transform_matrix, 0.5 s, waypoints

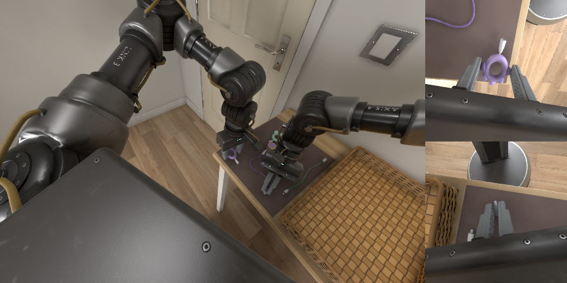R 375 -2 29, -57 0 -82, 0 100 0, 9. L 425 159 44, 0 0 -100, -87 50 0, 50. Base. Camera 113 41 533, 51 33 -79, 55 -84 0
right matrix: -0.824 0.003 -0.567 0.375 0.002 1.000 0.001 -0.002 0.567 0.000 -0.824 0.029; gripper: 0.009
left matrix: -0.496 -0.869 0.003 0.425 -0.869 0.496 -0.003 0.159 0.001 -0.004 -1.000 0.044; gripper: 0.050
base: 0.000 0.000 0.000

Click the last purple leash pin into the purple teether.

right matrix: -0.574 0.722 -0.387 0.384 0.597 0.692 0.406 0.011 0.560 0.002 -0.828 0.030; gripper: 0.000
left matrix: -0.499 -0.866 0.002 0.427 -0.866 0.499 -0.003 0.139 0.001 -0.003 -1.000 0.040; gripper: 0.038
